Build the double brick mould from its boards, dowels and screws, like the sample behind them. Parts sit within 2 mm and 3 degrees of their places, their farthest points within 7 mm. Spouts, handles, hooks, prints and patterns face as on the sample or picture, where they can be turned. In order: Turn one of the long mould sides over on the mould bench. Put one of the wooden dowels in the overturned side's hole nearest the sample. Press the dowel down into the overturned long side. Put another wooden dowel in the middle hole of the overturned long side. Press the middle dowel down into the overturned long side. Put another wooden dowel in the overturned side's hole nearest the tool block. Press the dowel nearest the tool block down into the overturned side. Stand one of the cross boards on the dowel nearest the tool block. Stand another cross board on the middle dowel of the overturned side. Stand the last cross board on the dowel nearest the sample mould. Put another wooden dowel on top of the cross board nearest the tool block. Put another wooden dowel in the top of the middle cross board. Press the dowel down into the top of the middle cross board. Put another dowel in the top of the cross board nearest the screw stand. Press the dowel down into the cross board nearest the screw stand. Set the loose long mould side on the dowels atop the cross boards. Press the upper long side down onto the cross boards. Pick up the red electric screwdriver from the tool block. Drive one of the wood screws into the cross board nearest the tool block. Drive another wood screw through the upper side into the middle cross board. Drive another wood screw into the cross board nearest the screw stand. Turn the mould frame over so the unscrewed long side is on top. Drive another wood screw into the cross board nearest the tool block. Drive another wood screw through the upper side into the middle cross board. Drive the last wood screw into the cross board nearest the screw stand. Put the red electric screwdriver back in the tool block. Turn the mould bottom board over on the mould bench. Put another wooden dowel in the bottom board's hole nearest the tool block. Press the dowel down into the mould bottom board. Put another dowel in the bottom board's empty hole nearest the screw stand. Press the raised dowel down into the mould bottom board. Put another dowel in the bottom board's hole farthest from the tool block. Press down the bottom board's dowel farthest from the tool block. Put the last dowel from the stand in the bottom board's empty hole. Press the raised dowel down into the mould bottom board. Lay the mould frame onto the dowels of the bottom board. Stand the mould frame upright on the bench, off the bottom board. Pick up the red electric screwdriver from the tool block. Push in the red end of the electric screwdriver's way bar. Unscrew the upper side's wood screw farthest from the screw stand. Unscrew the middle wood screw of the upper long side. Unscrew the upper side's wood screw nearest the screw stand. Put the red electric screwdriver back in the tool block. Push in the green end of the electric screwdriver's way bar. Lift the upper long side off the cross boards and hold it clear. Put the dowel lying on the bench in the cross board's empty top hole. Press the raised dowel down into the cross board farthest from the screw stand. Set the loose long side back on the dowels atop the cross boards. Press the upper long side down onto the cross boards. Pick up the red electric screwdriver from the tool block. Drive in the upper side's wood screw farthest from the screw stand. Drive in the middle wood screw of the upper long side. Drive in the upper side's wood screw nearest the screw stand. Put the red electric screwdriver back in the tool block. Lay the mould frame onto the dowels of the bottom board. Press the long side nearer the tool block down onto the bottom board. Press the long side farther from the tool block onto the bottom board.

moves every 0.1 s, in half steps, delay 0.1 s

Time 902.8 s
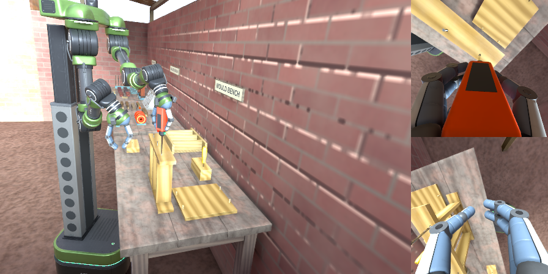C519 R416603505506599489401504486016t500483646i512516647m488516647e359599568 L456586530500600502576501435035t500527645i512474646m488475646e401545615

L496522502500502500500
L496524502
hold
L496524504
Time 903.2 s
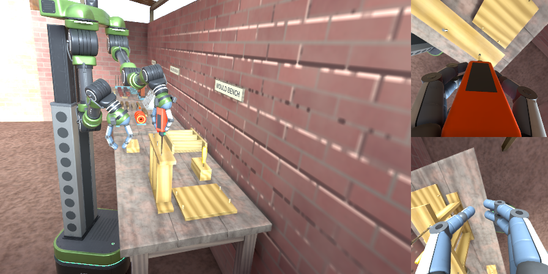C519 R416603505506599489401504486016t500483646i512516647m488516647e359599568 L456587530500600502576501435035t500527645i512474646m488475646e401545614

L496526504
hold
L498526504
L498526504
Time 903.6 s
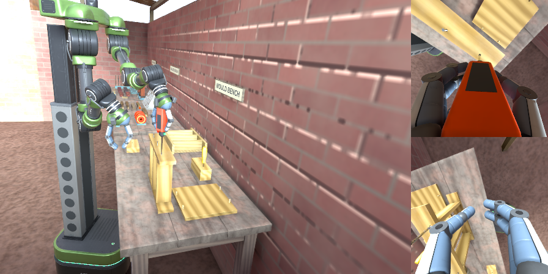C519 R416603505506599489401504486016t500483646i512516647m488516647e359599568 L456587530501600502576501435035t500527645i512474646m488475646e401545615

L498526504
L496528504
hold
L496528504
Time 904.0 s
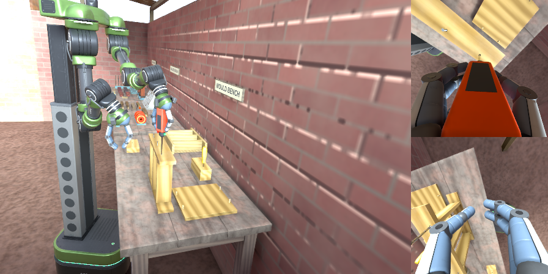C519 R416603505506599489401504486016t500483646i512516647m488516647e359599568 L456588530500600502576501435035t500527645i512474646m488475646e401545615

hold
L496528504
L498528504
L498530504
